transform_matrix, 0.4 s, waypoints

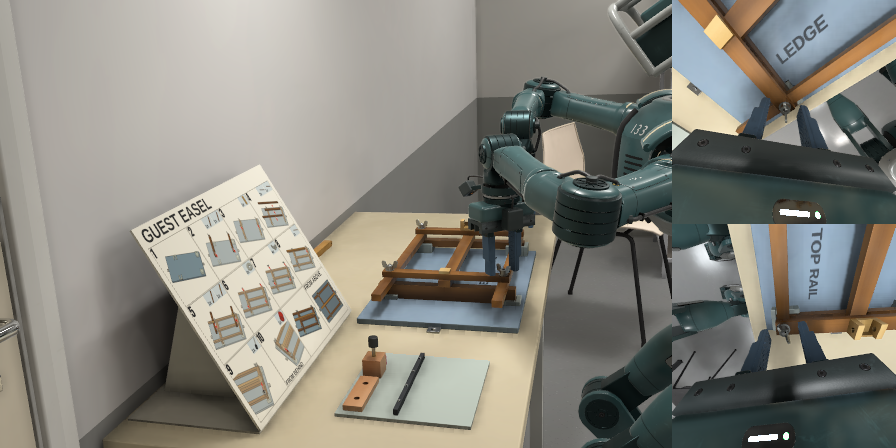R 351 -65 864, 0 0 -100, 99 16 0, 39. L 356 234 861, -1 0 -100, -78 -63 0, 39. Base. Camera 214 1632 1323, 30 -92 -26, -95 -29 -6
right matrix: -0.164 0.987 -0.001 0.351 0.987 0.164 -0.001 -0.065 -0.001 -0.001 -1.000 0.864; gripper: 0.039
left matrix: 0.628 -0.778 -0.006 0.356 -0.778 -0.628 0.005 0.234 -0.007 0.002 -1.000 0.861; gripper: 0.039
base: 0.000 0.000 0.000

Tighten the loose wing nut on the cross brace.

right matrix: -0.879 0.476 0.001 0.351 0.476 0.879 -0.002 -0.064 -0.001 -0.001 -1.000 0.863
left matrix: 1.000 0.018 -0.003 0.356 0.018 -1.000 -0.001 0.234 -0.003 0.000 -1.000 0.861
